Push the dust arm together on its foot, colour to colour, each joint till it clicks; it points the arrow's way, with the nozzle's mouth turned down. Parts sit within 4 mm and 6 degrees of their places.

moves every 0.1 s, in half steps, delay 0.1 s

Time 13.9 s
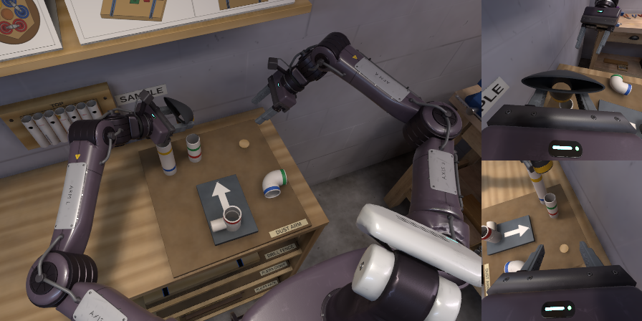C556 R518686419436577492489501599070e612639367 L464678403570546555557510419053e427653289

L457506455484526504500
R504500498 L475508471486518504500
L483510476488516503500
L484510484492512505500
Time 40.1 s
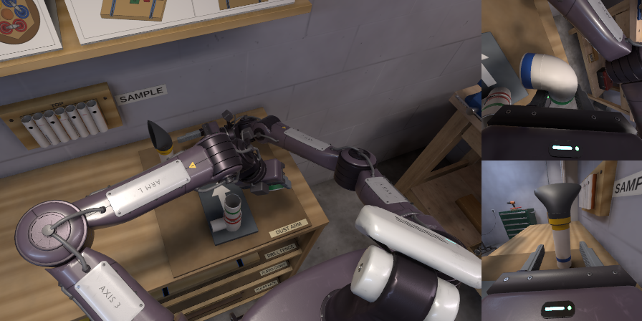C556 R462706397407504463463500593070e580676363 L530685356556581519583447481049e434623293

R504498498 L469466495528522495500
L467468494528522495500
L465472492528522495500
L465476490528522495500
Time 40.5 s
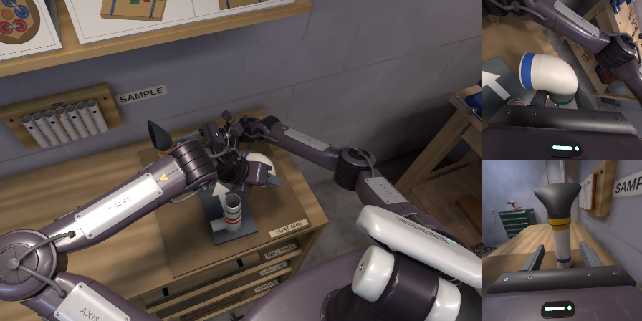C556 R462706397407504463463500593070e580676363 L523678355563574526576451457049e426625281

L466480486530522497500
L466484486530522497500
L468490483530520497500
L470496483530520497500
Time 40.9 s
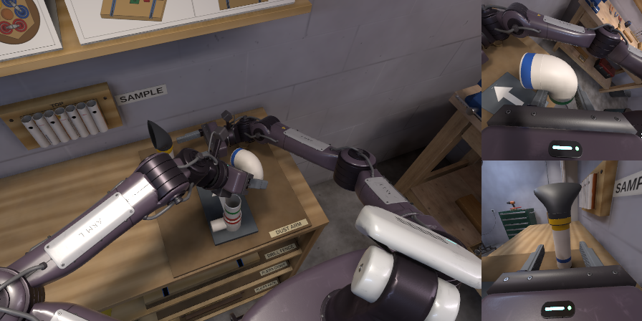C556 R462706397407504463463500593070e580676363 L515675352569565531565461435049e420630269

L472500485530520497500
L476504485528520497500
L480506486530520497500
L484510486530522497500
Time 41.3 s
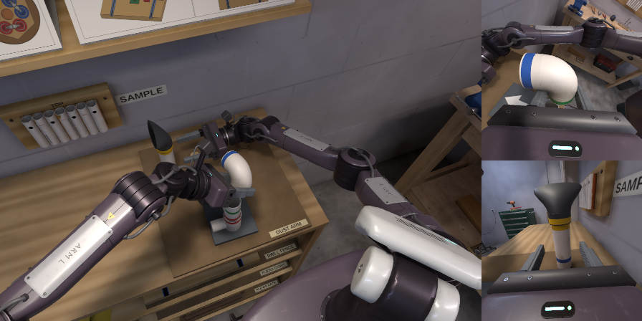C556 R462706397407504463463500593070e580676363 L509676349576556534553476419049e417636259

L487514487530522497500
L489516491530520497500
L491516493528518497500
L495518494524516499500
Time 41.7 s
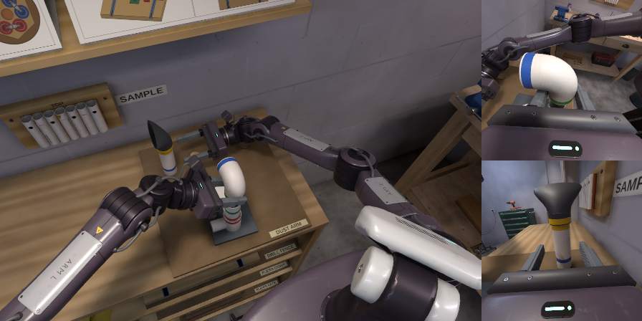C556 R462706397407504463463500593070e580676363 L506679347583546533539495408049e416641253

L498524496514510500500
L502524498e501498508
L502514498e503496510
L502502500500500500500
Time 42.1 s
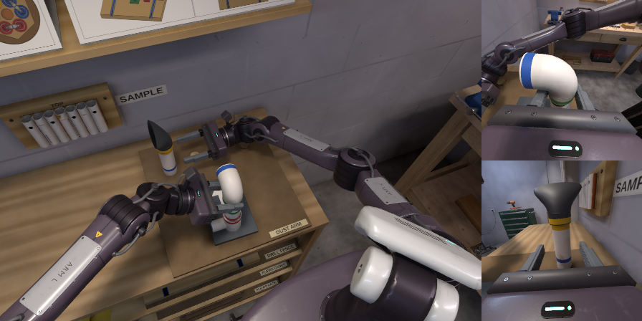C556 R462706397407504463463501593070e580676363 L505684347584544532535500406049e416641253

hold
L504500498
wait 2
L504498500
R506498499 L506498499
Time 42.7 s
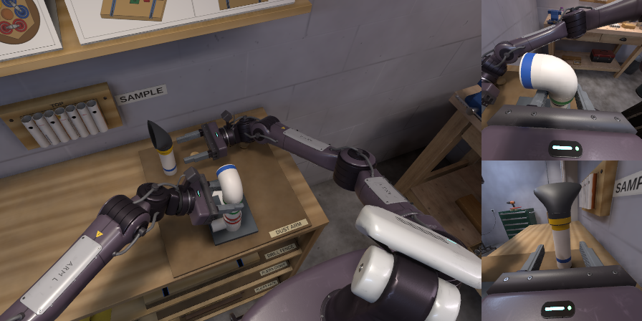C556 R462706397407504463463500593070e580676363 L505684347584544532535500406049e416641253

hold
hold
R504496498
hold
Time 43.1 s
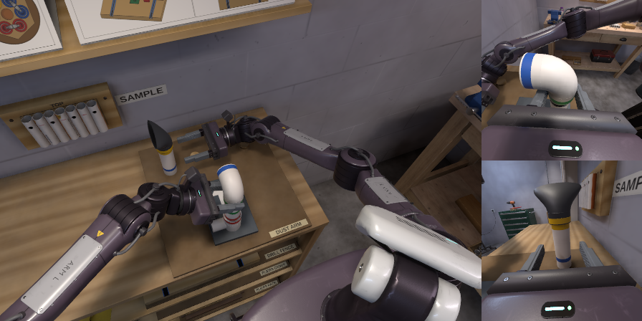C556 R463706397407504463463500593070e580676363 L506684347584544532535500406049e416641254

L502504500
L500516502
L500526502
L502530500
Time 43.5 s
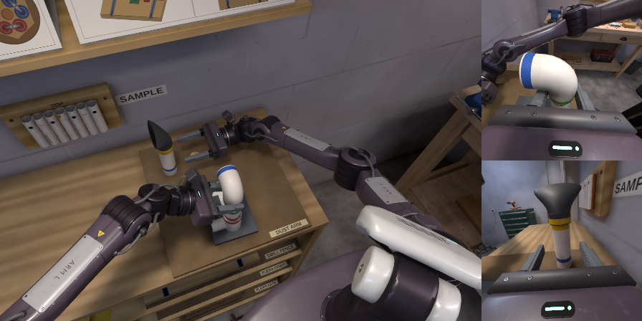C556 R463706397407504463463500593070e580676363 L505687348584544531535500406049e416642255

L502530498
L502530498
L502528498500500502500
L502530496498500504500
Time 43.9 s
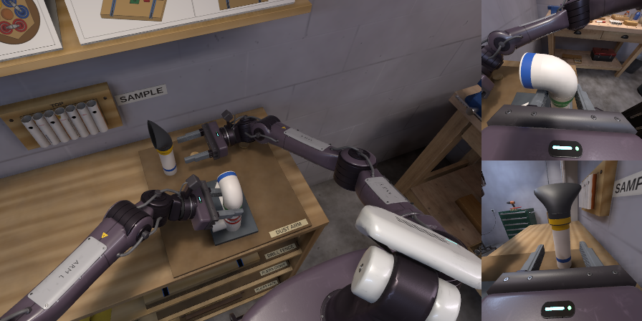C556 R463706397407504463463500593070e580676363 L506694347584544531535500406049e416644256

L499530494495500507500
L499542492491498509500
L499546492489498509500
L499548490
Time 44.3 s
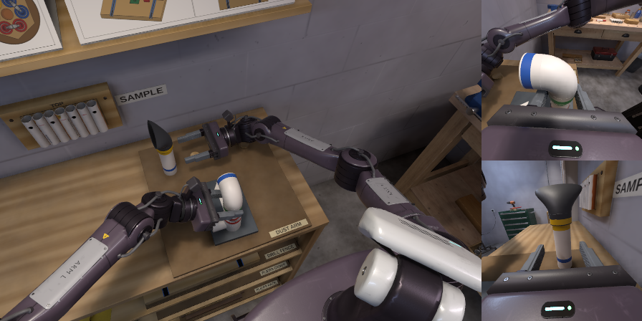C556 R463706396407504463463500593070e580676363 L506694347584544532535501406049e416644256

hold
hold
L501532492
L501526494494500505500
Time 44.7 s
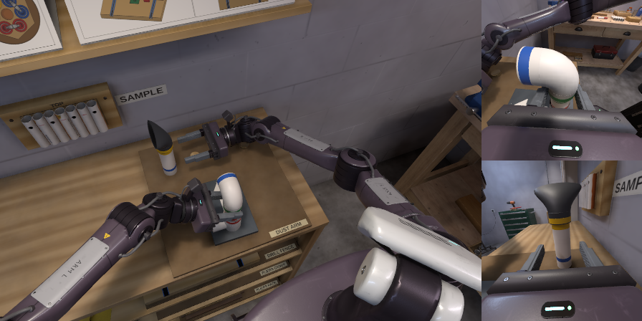C556 R463706397407504463463500593070e580676363 L505697347583546531535500406049e416644257

R502498498 L504514496498500500500
L504504498502502498500
L504496500502502498500
L504492500502502498500
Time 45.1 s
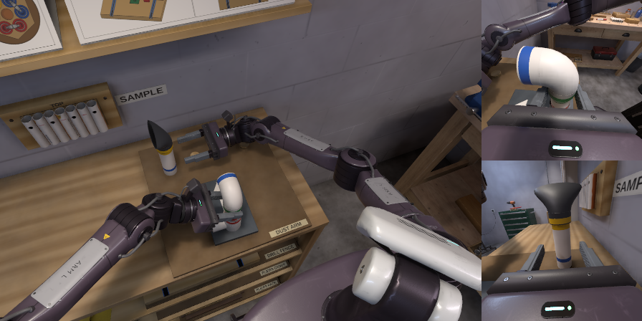C556 R462706397407504463463501593070e580676363 L505696347584544531535500406049e416645256

L504490500
hold
hold
R495498492 L504494500
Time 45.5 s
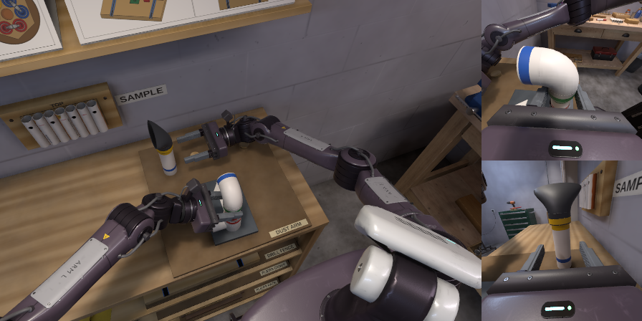C556 R462706397407504463463501593070e580676363 L505696347584544531535500406049e416645256

R483498488 L504496500502500500500
R464498482
R451500475
R447500474
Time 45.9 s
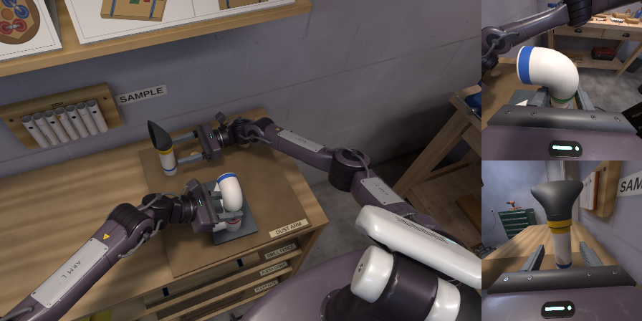C556 R454706393407504463463501593070e574676361 L505696347584544532535500406049e416645256

R451500477500500500460
R464498482500500500460
R478498486502500500460
R493498493 L504498500
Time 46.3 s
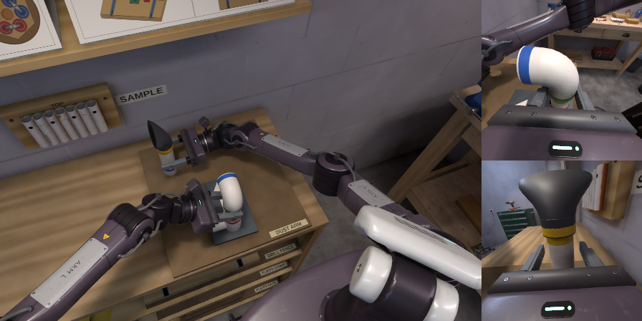C556 R445707390407504462462500593068e565675358 L505696347584544532535500406049e416645256

R504498496500500500460
R506498497500500500460
R506498497500500500460
R504498498500500500490
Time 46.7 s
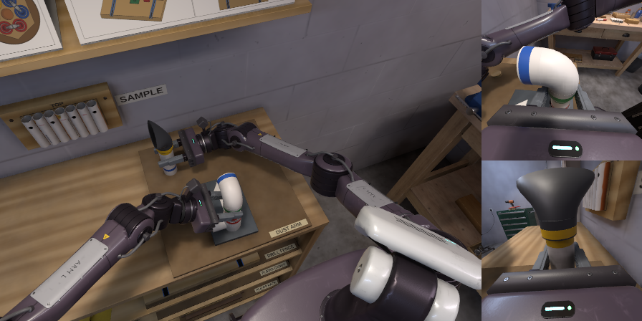C556 R445707390408504462462500593041e564675358 L505696347584544532535500406049e416645256

R504498498500500500490
R504498496500502500490
hold
hold
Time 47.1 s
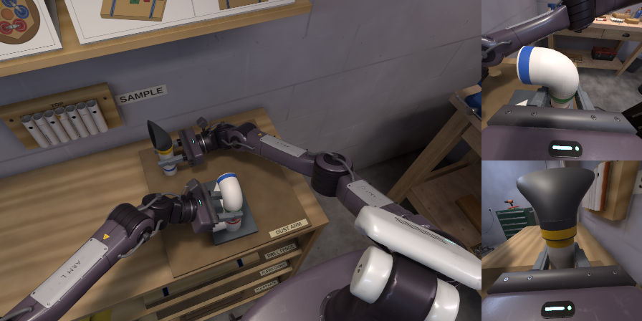C556 R445707390407504463463500593041e565675358 L505696347584544532535500406049e416645256

R506498497
R506496497
R506484497
R506470497
R508456499497500494500
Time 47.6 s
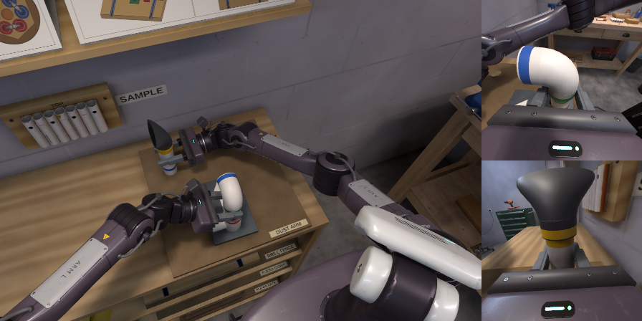C556 R445704390407504463463500593041e567675360 L505696347584544532535500406049e416645256

R510450499494502485500
R514460500491506475500
R518476502489508469500
R521486504488510467500
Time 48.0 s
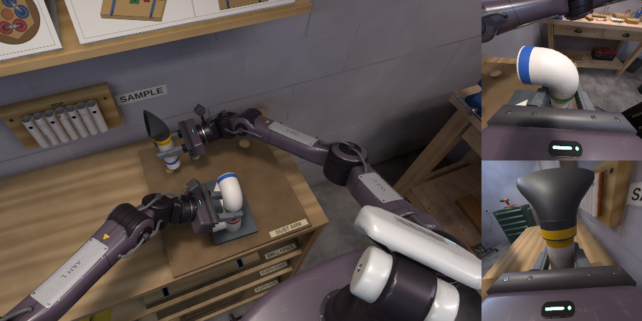C556 R447696390408518466468513594041e574668364 L505696347584544532535500406049e416645256

R523490504488512467500
R523494506488512467500
R525496505488512467500
R525498507489514469500
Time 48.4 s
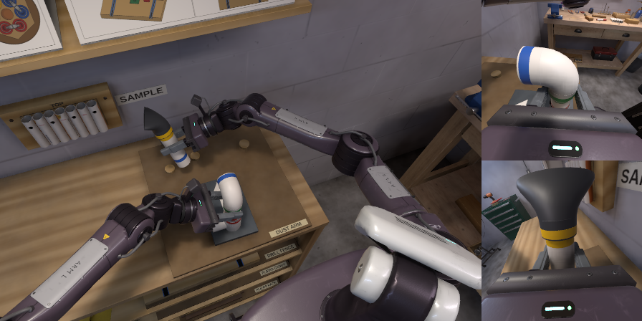C556 R452695392412539472482528594041e577661367 L505696347584544532535500406049e416645256

R525498507489516469500
R525498507489516469500
R527500507490516467500
R527500505490516467500
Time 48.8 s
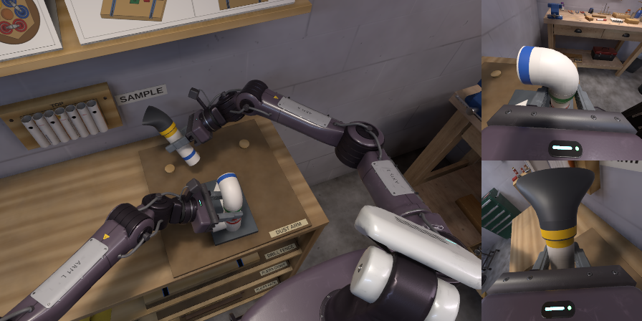C556 R457696394421557478502538592041e577654368 L505696347584544532535500406049e416645256

R527498505491516469500
R527500507489518469500
R527500505489518469500
R529500505491518469500
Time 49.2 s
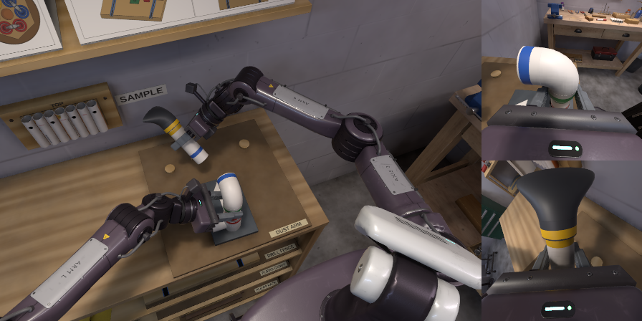C556 R462696396434573482524543587041e572647366 L505696347584544532535500406049e416645256

R528498503493518471500
R528498503493520471500
R530498503491520471500
R530496501491520471500
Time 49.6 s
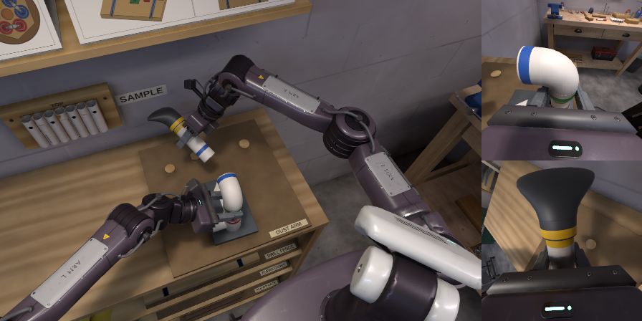C556 R467696397450585486546541579041e563639363 L505696347584544532535500406049e416645256

R530496499493520471500e437460459
R532496496494522468500e437462455 Le501494506
R534492496495522470500e434472449
R531490492495522472500e438482451
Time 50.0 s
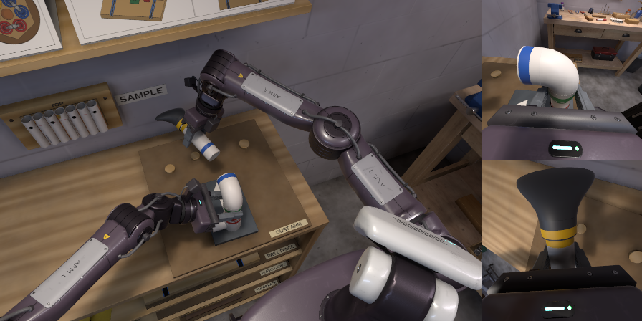C556 R473695397468594487567532567041e551632354 L505696347584544532535500406049e416644257

R531490491497524472500e451484453
R535488486499524472500e468482465
R538488482499526472500e481478474
R542486475499528474500e494466479
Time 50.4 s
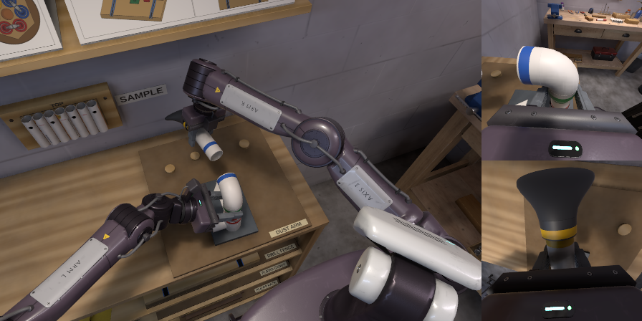C556 R479693395487599490584517552041e544626346 L505696347584544532535500406049e416644257

R543486467503526475500e504462485
R545486457506526479500e526452497
R542486447508522485500e543446507
R533490452507512491500e541458508
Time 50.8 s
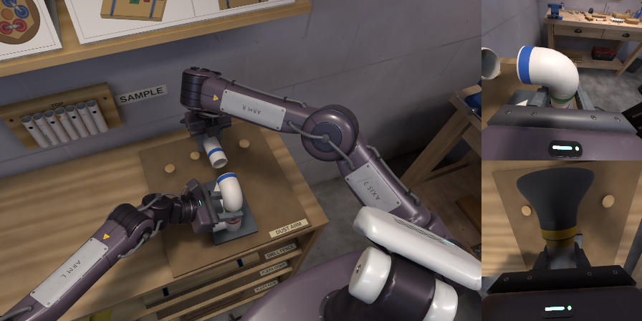C556 R487690387501600495594501535041e551615346 L505696347584544532535500406049e416644257

R520494464e528474501
R510498479
hold
R504500498
